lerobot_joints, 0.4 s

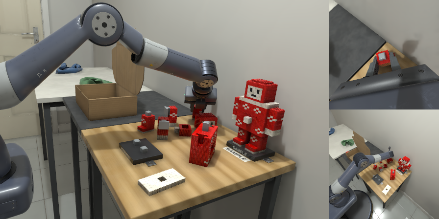R joints 12 61 45 45 60 -83, 762 -15 44, 43 54 -73, 79 -62 1, 31. Torso joints 355. Base. Camera 132 -676 321, 55 78 -30, 82 -56 6
{"j1.pos": 12.5, "j2.pos": 61.5, "j3.pos": 44.8, "j4.pos": 45.1, "j5.pos": 60.4, "j6.pos": -83.0, "grip.pos": 28, "t1.pos": 355.3, "forward.pos": 0.0, "left.pos": 0.0, "turn_left.pos": 0.0}

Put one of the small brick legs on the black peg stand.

{"j1.pos": 11.9, "j2.pos": 45.0, "j3.pos": 61.8, "j4.pos": 41.4, "j5.pos": 47.8, "j6.pos": -67.7, "grip.pos": 1, "t1.pos": 355.3, "forward.pos": -0.1, "left.pos": 0.0, "turn_left.pos": 0.0}
